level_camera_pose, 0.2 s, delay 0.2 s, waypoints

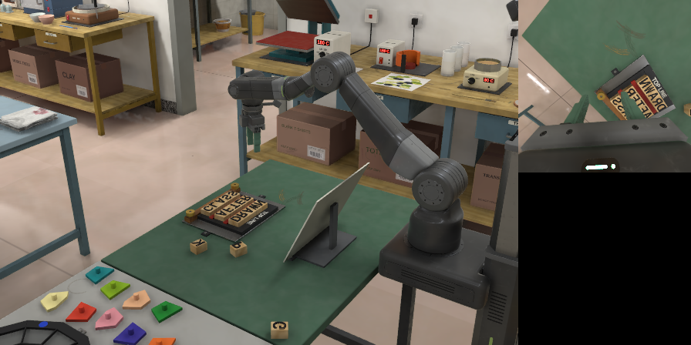R -38 834 1954, 0 100 0, 34 0 -94, 60. Base. Camera 1024, -1 43 90, 100 2 0
R491709739500600500534500406060 B500500500

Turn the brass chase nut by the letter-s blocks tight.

done
